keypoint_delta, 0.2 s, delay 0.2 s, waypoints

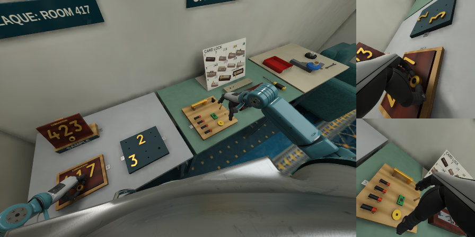R 248 488 393, 0 100 0, -25 0 97, 96, tips 15 -12 123, 21 106 124, 4 106 125. L -461 656 49, 0 100 0, -21 0 -98, 13, tips 18 -27 107, 17 -65 108, 7 -45 64. Base. Camera 677, 0 82 57, 100 0 0

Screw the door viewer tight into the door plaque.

R500501500 L500500499498500515500500487t500497498i501504498m500500500 B500500500
